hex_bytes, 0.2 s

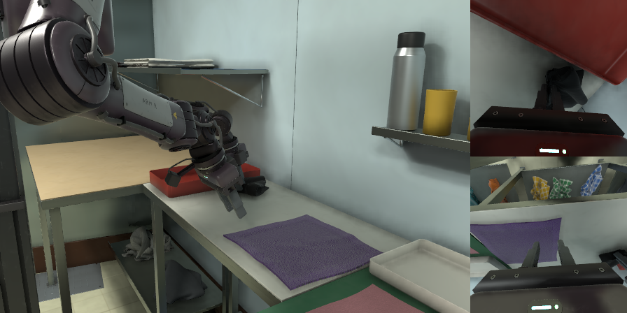R 0 306 771, 38 89 24, -53 0 85, 36. L 17 360 1102, 29 95 9, 56 -24 79, 7. Base. Camera 388, 0 24 97, 100 0 0

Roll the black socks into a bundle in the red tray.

7FC801804800800800AC87C48546BE66D7EE8D3FFF800800800
